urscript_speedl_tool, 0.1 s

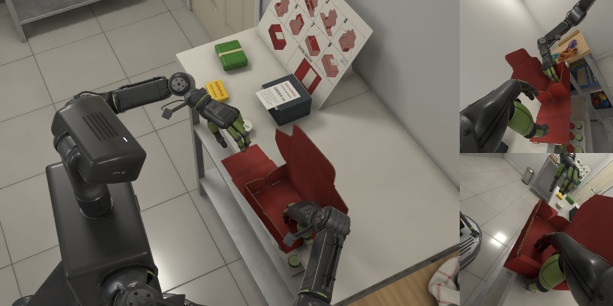R 150 1378 777, 0 100 1, -44 0 90, 70, tips 15 4 124, 24 91 125, 6 87 124, -10 41 65, -22 40 58. L -17 1306 1015, 40 86 -32, -70 51 50, 65, tips 15 -7 125, 23 -87 125, 6 -86 125, -10 -40 66, -22 -39 60. Base. Camera 2244, -2 80 60, 100 2 0

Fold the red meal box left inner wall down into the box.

speedl(in_tool([0.000, 0.000, 0.000, 0.00, 0.00, 0.00]), a=5) # right
rq_move(73) # right
set_thumb([0.000, 0.000, 0.000]) # right
set_index([0.000, 0.000, 0.000]) # right
set_middle([0.000, 0.000, 0.000]) # right
set_ring([0.000, 0.000, 0.000]) # right
set_little([0.000, 0.000, 0.000]) # right
speedl(in_tool([-0.037, 0.080, 0.022, 0.21, 0.27, 0.53]), a=5) # left
rq_move(82) # left
set_thumb([0.000, 0.000, 0.000]) # left
set_index([0.000, 0.000, 0.000]) # left
set_middle([0.000, 0.000, 0.000]) # left
set_ring([0.000, 0.000, 0.000]) # left
set_little([0.000, 0.000, 0.000]) # left
set_base([0.000, 0.000, 0.00])
